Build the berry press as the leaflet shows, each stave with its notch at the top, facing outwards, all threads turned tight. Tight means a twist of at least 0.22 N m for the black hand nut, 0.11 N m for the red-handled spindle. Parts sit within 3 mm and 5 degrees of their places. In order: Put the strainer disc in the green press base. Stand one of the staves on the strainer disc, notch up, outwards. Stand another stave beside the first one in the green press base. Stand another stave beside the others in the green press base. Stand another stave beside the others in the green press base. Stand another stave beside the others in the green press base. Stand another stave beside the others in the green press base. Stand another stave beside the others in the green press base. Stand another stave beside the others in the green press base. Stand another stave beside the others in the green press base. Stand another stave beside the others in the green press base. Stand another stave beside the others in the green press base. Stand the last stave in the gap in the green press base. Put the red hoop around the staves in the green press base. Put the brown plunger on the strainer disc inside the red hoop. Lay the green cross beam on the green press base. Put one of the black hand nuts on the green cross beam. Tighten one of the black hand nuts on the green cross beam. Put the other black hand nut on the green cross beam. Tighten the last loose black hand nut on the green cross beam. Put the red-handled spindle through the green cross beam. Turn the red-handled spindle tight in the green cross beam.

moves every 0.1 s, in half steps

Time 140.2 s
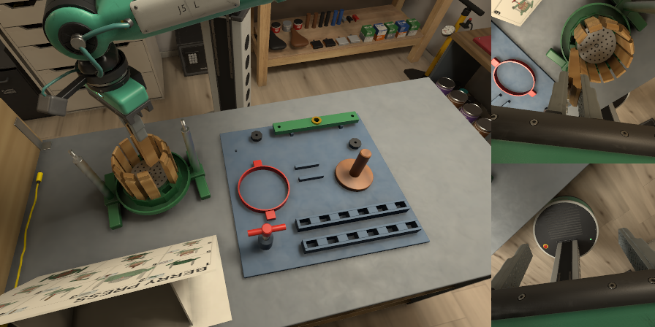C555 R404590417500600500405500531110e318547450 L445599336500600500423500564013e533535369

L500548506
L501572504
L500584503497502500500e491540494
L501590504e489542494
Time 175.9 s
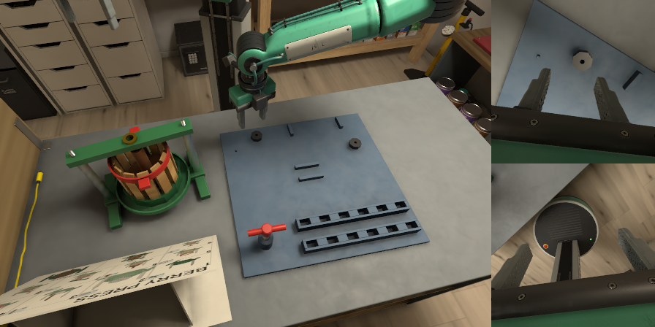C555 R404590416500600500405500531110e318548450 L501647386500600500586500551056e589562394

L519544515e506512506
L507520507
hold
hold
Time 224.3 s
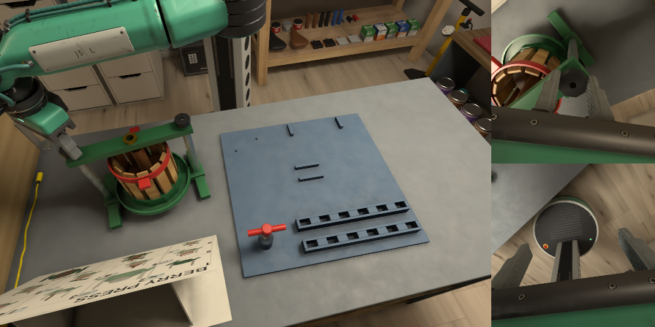C555 R404590417500600500405500531110e318547450 L405612336499600499418500557032e494554370

L500502506501568499500
L500502506501528499500
hold
hold
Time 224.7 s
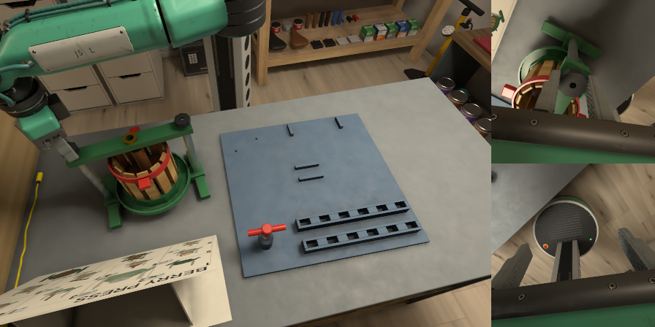C555 R404590417500600500405500531110e318547450 L405612336499600499439500579032e494553370

L501498501500500500500
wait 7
L503498503500500500514
hold
hold
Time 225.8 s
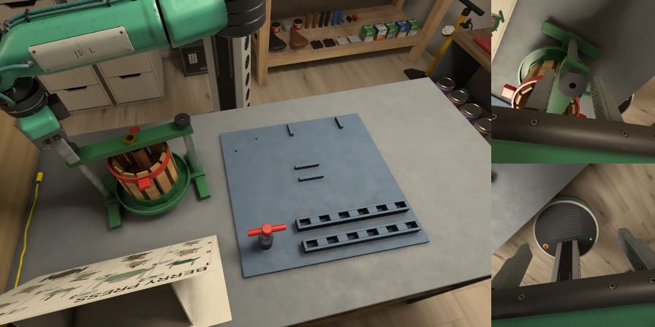C555 R403590417500600500405500531110e318547450 L405612336499600499439500579046e494553370

hold
hold
L503498503501470499500
L501502504501424499500
L501502504501396499500e489504503
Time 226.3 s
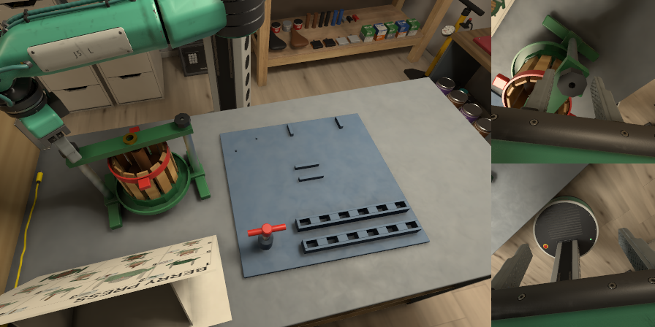C555 R404590417500600500405500531110e318547450 L405612337500600500421500561046e493554371

L503500503500386500500
L503498503499386499500
L503500503499384499500e494500503
L503498503500386500500
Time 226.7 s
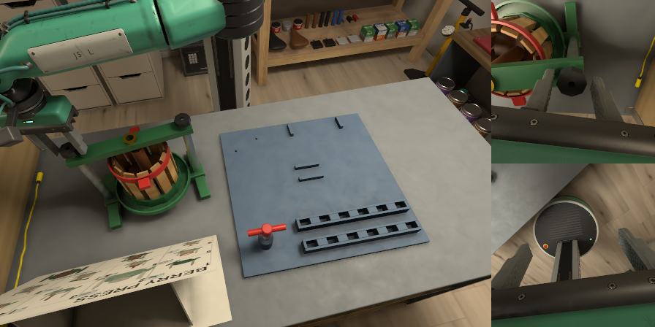C555 R404590417500600500405500531110e318547450 L405613337500600500402500481046e493554371

L503498503500384500500
L504498501500386500500e492498500
L504498501499386499500
L503496500499386499500
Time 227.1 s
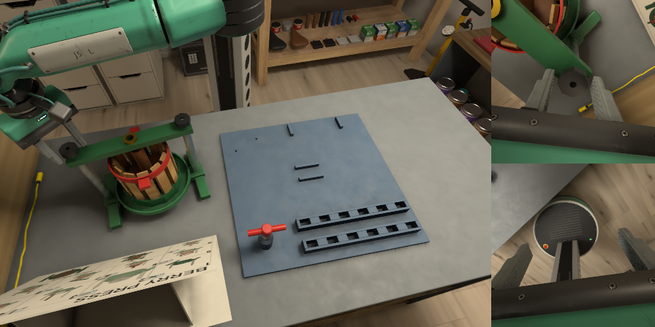C555 R404590417500600500405500531110e318547450 L405613337500600500450500414046e493553371

L503498503500384500500e493502501
L503498503500386500500
L503498503500386500500
L503500503500386500500e493502501
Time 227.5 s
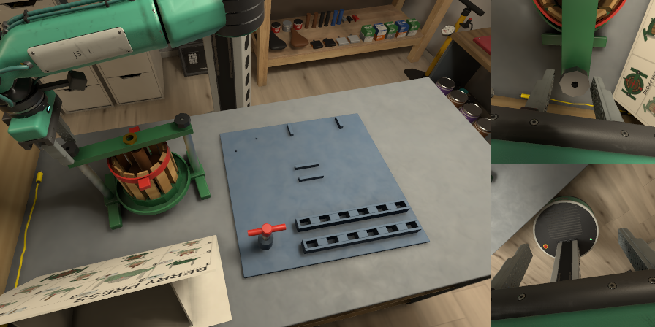C555 R404590417500600500405500531110e318547450 L405613337500600500532500405046e493553371

L503498500500386500500
L501496501499388499500
L503498503499384499500e493500501
L503498503500384500500
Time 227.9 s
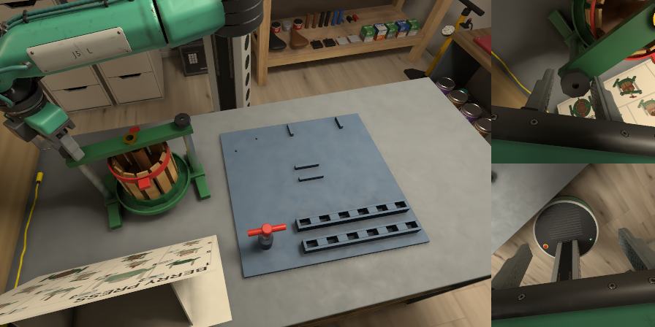C555 R404590417500600500405500531110e318547450 L405613337500600500593500462046e493553371

L504496501500386500500
L503496503500386500500e493498501
L503500503500386500500
L503498503500386500500
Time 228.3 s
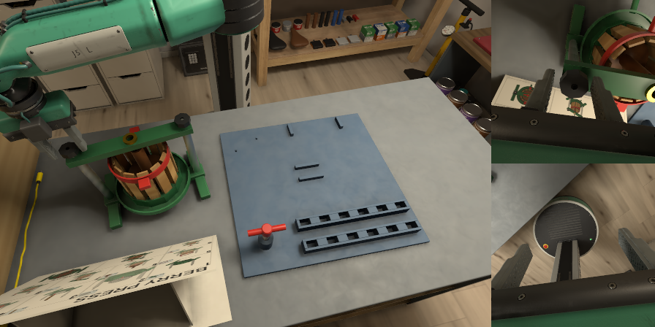C555 R404590417500600500405500531110e318547450 L405612337500600500589500545046e493552371

L504500501500386500500e494500500
L504498501499384499500
L503496503499386499480
L501498504500416500500
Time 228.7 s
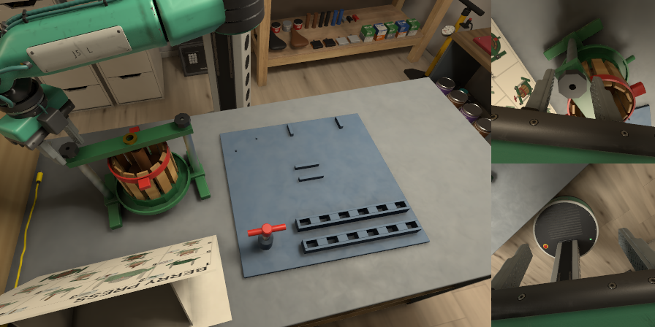C555 R404590417500600500405500531110e318547450 L405613337500600500525500597036e493552371

L501498501500460500500
hold
L504498504
L504498504500530500500e497496500
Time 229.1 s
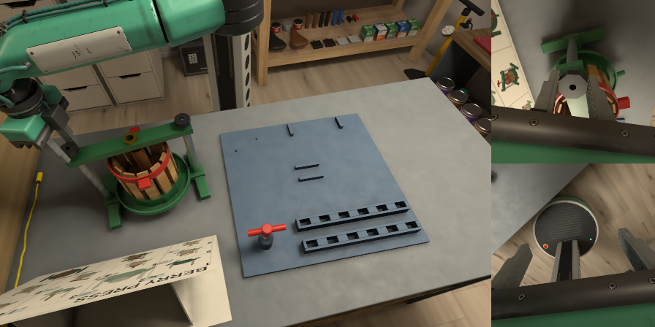C555 R404590417500600500405500531110e318547450 L405612337500600500508500600033e493553371

L504498504500576500490
L504498504500606500500
L503498503501616501500e493502501
L503498503501616501500
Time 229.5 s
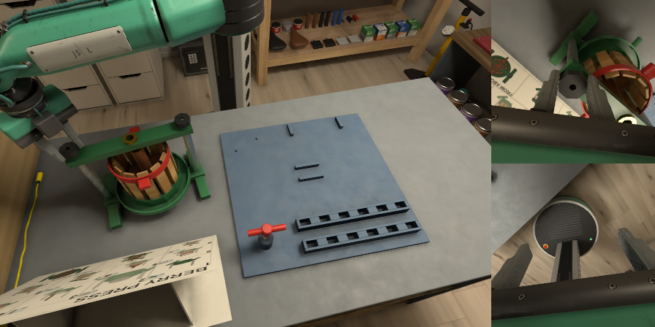C555 R404590417500600500405500531110e318547450 L405613337500600500569500572033e493552371

L503498500501614501500
L503498500501614501500
L500498500500614503500e496502501
L500498500500614503500
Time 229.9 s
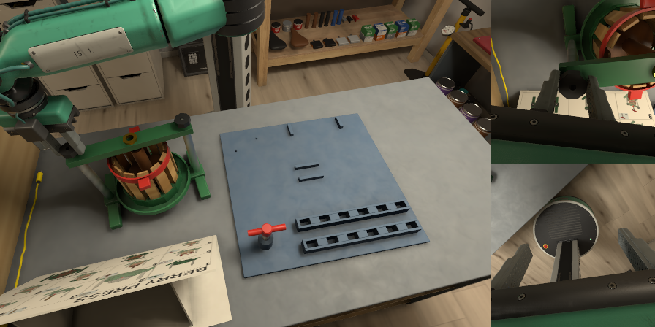C555 R404590417500600500405500531110e318547450 L405613337501600500600499496033e493553371

L500498500500616503500
L499498499500616503500e492500500
L497500500501614501500
L499500501501614501500
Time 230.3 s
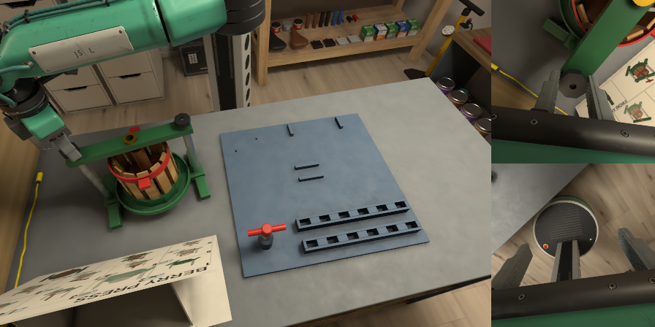C555 R404590417500600500405500531110e318547450 L406613337501600500563500422033e493553371

L497500503501616501500e494502503
L497500503501616501500
L497500503501616501500
L496500504501614501500
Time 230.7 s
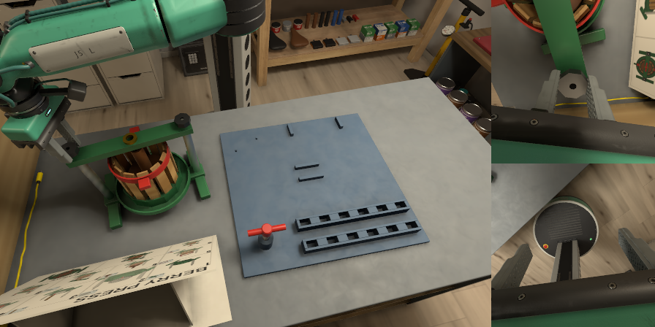C555 R404590417500600500405500531110e318547450 L406613337501600499482499402032e493553371

L496500504501614501500e494506503
L497500506503616503500
L497500506503614500500e492498503
L497500506503614500500
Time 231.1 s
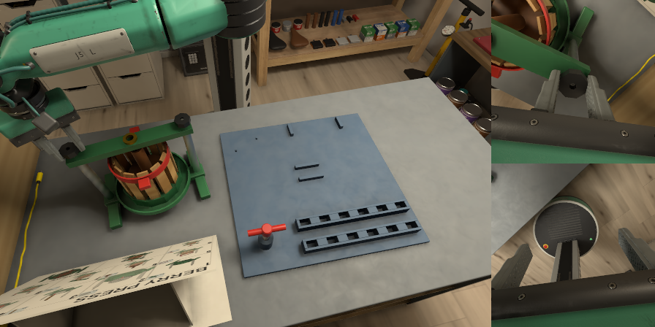C555 R404590416500600500405500531110e318547450 L406613336500600499414500449032e493553371

L497500506503616500500
L499500507503616500500e492504503
L499500507501614501500
L499500507501614501500
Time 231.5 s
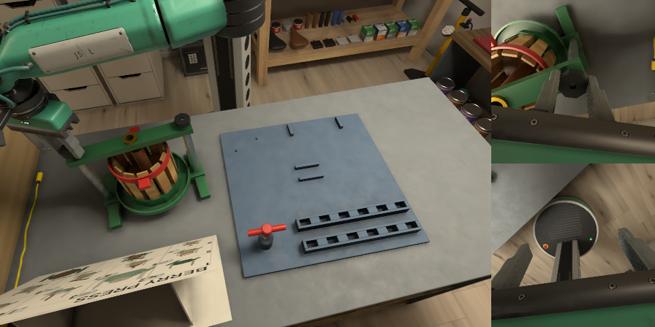C555 R404590416500600500405500531110e318548450 L405613336500600499405500531032e493553370

L499500507503614500500e493502504
L500500506503584500500
L500500506503540500500
hold
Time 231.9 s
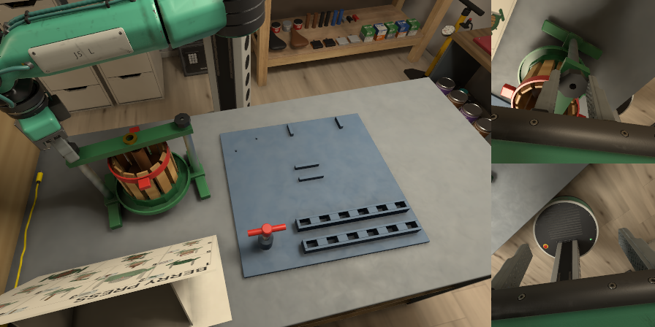C555 R404590417500600500405500531110e318547450 L405613336500600499439501579032e493553371

hold
L501498501500500500500
hold
hold
hold
L501498501500500500500
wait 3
L503498503500500500513
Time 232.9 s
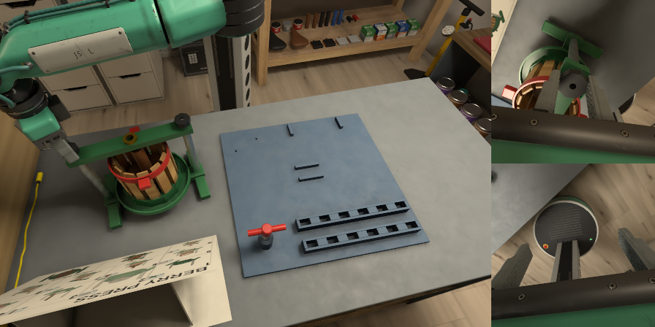C555 R404590417500600500405500531110e318547450 L405613336500600499440501580032e493553371

hold
hold
hold
L504498501500498500500
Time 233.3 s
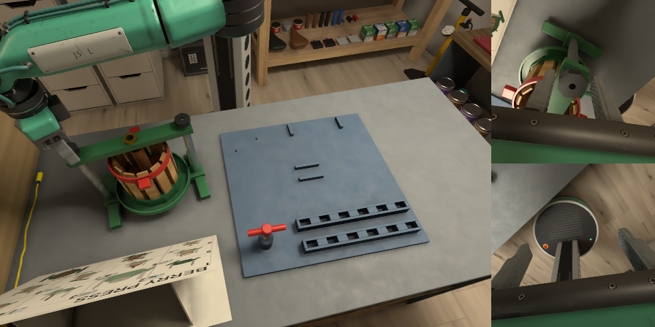C555 R403590417500600500405500531110e318547450 L405613337500600499440501580045e493553371

L503498503501464501500
L501498504501418501500
L501498504500394500500e490502501
L503498503500388500500
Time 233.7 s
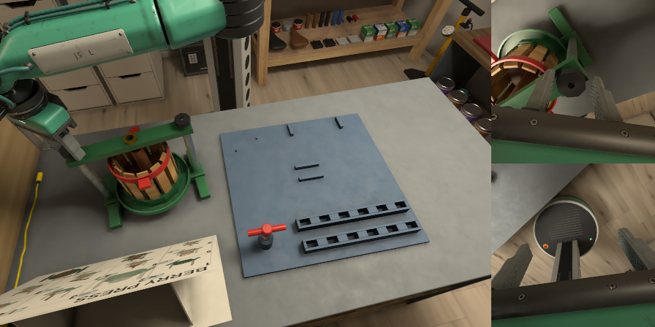C555 R404590416500600500405500531110e318547450 L405613337500600500405500532045e493554371

Re500502500 L503498503500386500500e493498501
L503500503499384499500
L503498503499386499500
L503498503500386500500e496500501
